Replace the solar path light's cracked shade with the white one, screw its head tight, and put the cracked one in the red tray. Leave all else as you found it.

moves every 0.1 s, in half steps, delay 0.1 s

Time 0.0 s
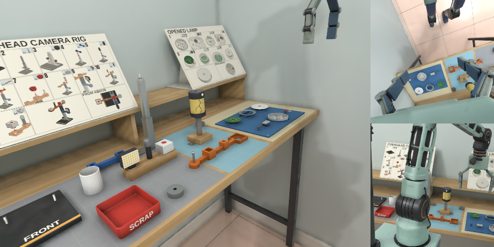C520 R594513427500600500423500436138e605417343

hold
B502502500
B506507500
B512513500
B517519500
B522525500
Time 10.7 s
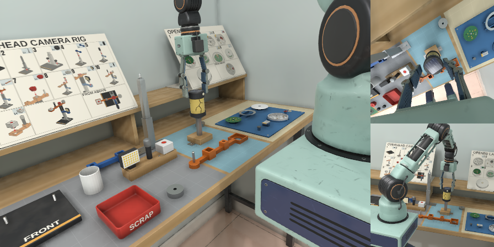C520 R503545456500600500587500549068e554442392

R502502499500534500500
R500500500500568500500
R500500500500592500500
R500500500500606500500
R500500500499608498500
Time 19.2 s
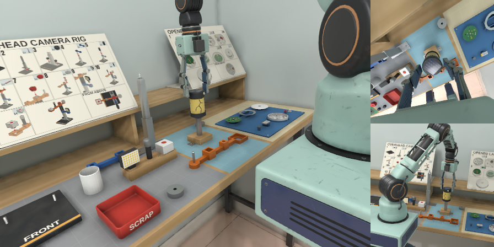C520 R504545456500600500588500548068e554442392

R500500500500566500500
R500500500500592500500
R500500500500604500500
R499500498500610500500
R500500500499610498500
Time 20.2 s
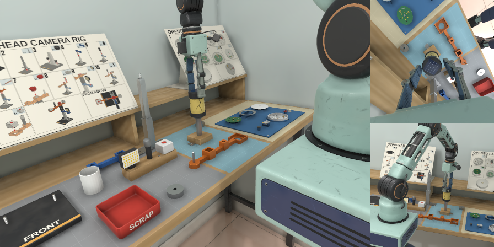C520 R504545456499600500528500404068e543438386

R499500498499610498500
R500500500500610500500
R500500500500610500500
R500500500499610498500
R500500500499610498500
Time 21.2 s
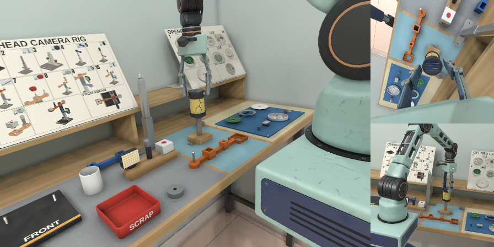C520 R504545456500600500406500533068e528438380

R500500500499610498500
R498500501500610500500
R500500500500610500500
R500500500500610500500
R500502500502612499500
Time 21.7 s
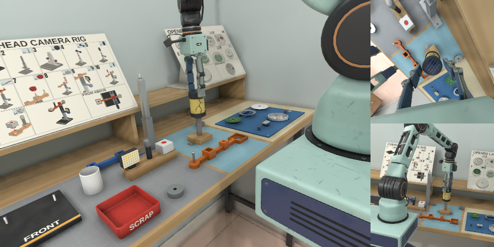C520 R504545456500600500471500596068e522440378

R500502500499610498500
R500500500499610498500
R500500500502612499500
R499500498502608499500
R500500500500598500500
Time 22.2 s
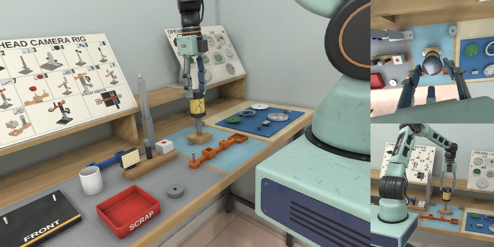C520 R504545456500600500575500566068e513444374

R501500502500582500500e473518493
R501500502500548500500
hold
R500500500
hold
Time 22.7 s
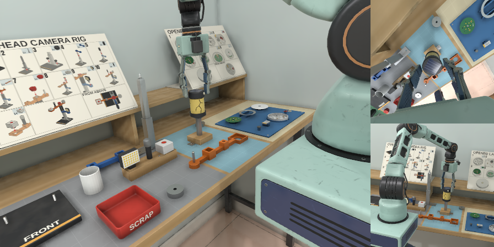C520 R504545456500600500595500533068e509446373

R500500500500500500481
hold
hold
hold
hold
hold
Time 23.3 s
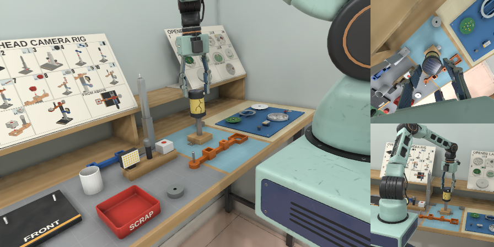C520 R504545456500600500595500533065e509446373

hold
hold
R500500500500494500500
R500500500500466500493
R500500500500434500504
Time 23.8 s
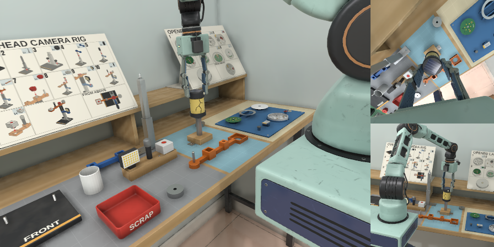C520 R504545456500600500590500543055e510445374

R500500500500408500500
R500498500500394500500
R500498500500390500500
R500498500500390500500
R499498498500390500500
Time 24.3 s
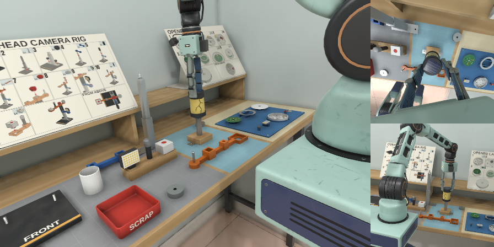C520 R504545456500600500517500599055e517442376

R499498498500390500500
R499498498498390501500
R500496500498390501500
R500496500499390503500
R500496500499390503500
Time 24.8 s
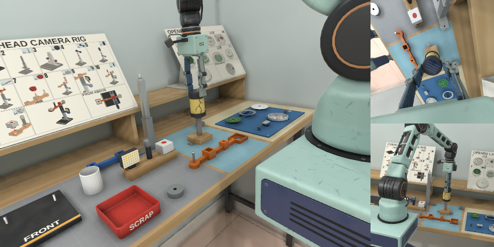C520 R504545456500600500424500565055e525439379

R499496498498390501500
R499496498498390501500
R499496498498388501500
R500494500498388501500
R500494500499390503500
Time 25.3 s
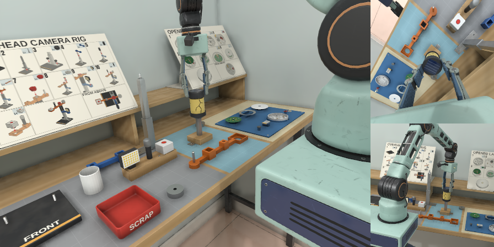C520 R504545456500600500403500476055e531438381

R500494500499390503500
R500494500499390503500
R500494500499390503500
R500492500499388503500
R500492500499390503500
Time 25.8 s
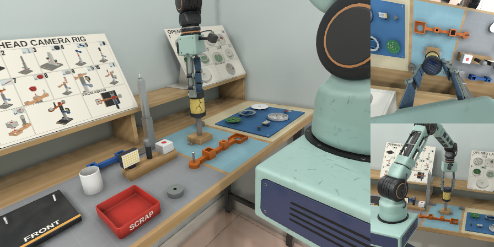C520 R504545456501600500482501402055e539438384

R500492500498392501500
R500492500498390501500
R500492500498390501500
R500492500498390501500
R500490500498390501500
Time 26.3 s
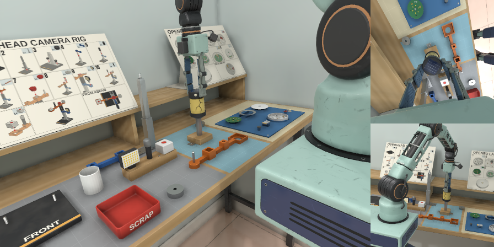C520 R504545456500600500575500434055e546439387

R500490500498388501500
R500490500498390501500
R500490500501390502500
R500490500501402502500
R502496499500418500500
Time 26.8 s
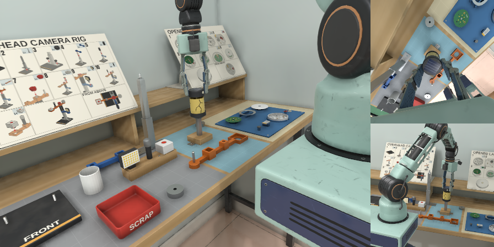C520 R504543456500600500598500521055e551440390

R499504498498452501500
hold
R501502497500498500500
hold
R500498500
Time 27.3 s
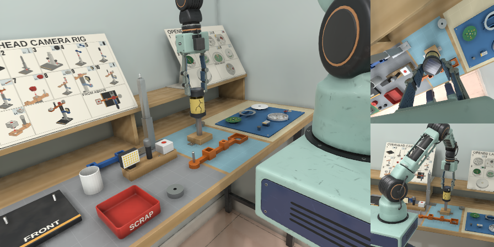C520 R504544456500600500587500549055e554441392

R502482503500504500500
R506470510500510500500
R517478529500526500500
R529498550500542500500
R539524567500558500500
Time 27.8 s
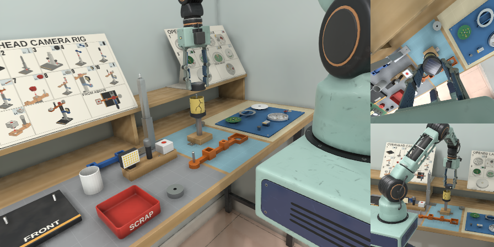C520 R508540462500600500595500531055e554442393

R543544574500566500500
R538568566500558500500
R529586550502544499500
R516600528502526499500
R506606510502512499500
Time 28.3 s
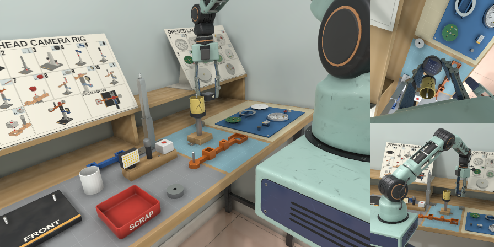C520 R517559477500600499599500486055e552457404

R501606502
R500604500
R500586500
R499564498
R501544497
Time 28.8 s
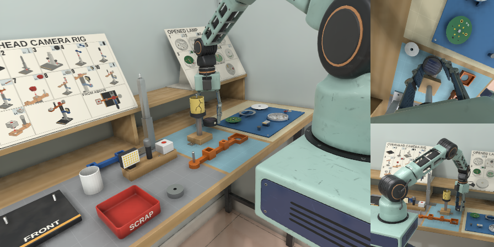C520 R517583477500600499599500484055e551467410

R500530500
R500514500
R500504500
hold
hold
R500502500500500500516
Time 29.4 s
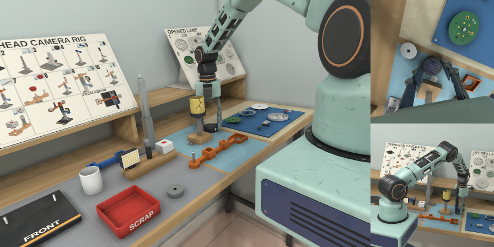C520 R517588477500600500599500485055e550471412

hold
hold
hold
hold
hold
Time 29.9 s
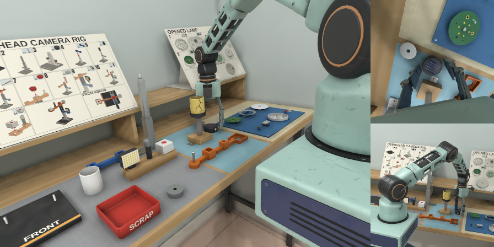C520 R517588477500600500599500485072e550471412

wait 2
R500484500
R500464500
R500438500
R500418500
R496408493500500500500
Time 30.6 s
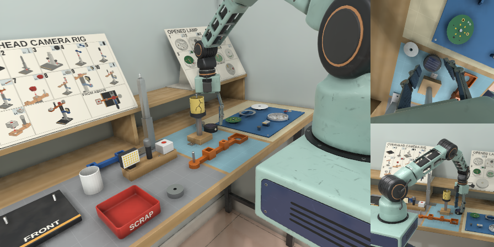C520 R517578477500600500599500484072e551464408

R490404483
R481408467500502500500
R474414455
R467426443497502499500
R462438439497504499500
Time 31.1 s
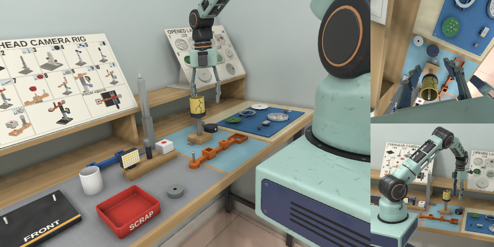C520 R513556471500600501599500484072e552451400

R465456440
R470476448500504500500
R481510467
R490534483
R496538493
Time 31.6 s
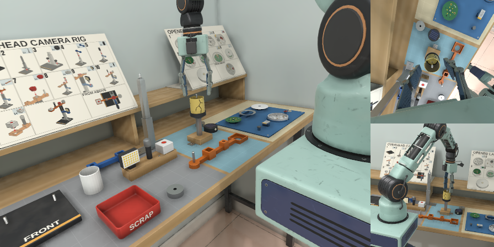C520 R504548456500600501598500480072e549441391

R499528498
R500514500
hold
hold
R500500500500500500477
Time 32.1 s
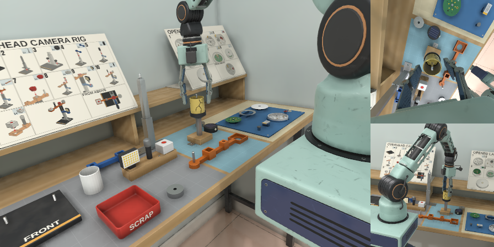C520 R504553456500600500598500480072e549442392

hold
hold
hold
R500496500
R500482500
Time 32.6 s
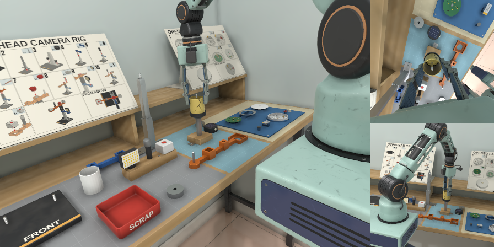C520 R504553456500600500598500480050e549442392

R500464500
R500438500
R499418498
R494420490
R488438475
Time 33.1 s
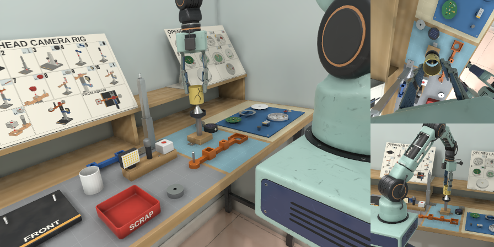C520 R504540456500600500598500480050e550438388

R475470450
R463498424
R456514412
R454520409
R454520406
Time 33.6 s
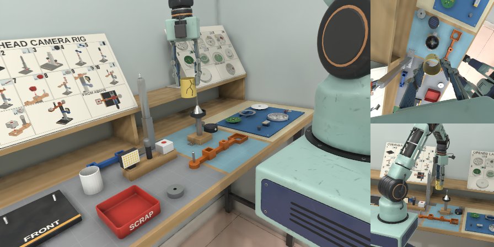C520 R496534440500600501598500481050e548431377

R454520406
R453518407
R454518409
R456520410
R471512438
